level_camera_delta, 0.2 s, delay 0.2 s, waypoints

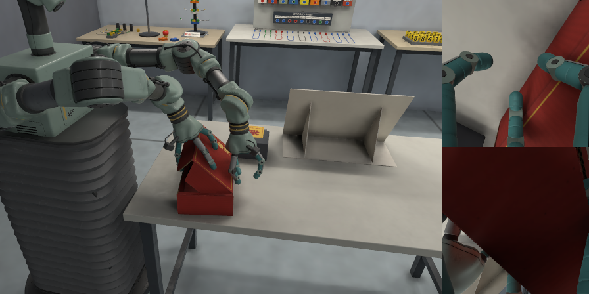R -47 554 879, 43 90 -2, -42 22 88, 123, tips 0 -67 147, 70 40 147, -55 28 146. L 81 615 881, 13 98 -12, -57 -3 -82, 57, tips 0 36 147, 32 -18 147, -32 -17 147. Base. Camera 1469, 1 50 86, 100 -1 0

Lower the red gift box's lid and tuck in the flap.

R497513499501500514477t500507500i486493503m513495500 L501500500501501500501t500500500i500501500m500500499 B500500500
